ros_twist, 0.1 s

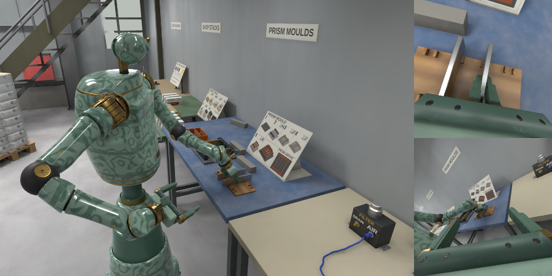R 313 -350 240, 60 80 -7, 72 -58 -39, 110. L 536 120 30, 51 24 -83, 42 -91 0, 10. Base. Camera 432 -1158 807, -4 92 -39, 100 5 0

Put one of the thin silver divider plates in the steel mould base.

right_twist: {linear: {x: 0.000, y: 0.000, z: 0.000}, angular: {x: 0.00, y: 0.00, z: 0.00}}
right_gripper: {position: 0.110}
left_twist: {linear: {x: -0.002, y: -0.009, z: 0.055}, angular: {x: 0.00, y: 0.00, z: 0.00}}
left_gripper: {position: 0.000}
cmd_vel: {linear: {x: 0.000, y: 0.000}, angular: {z: 0.00}}
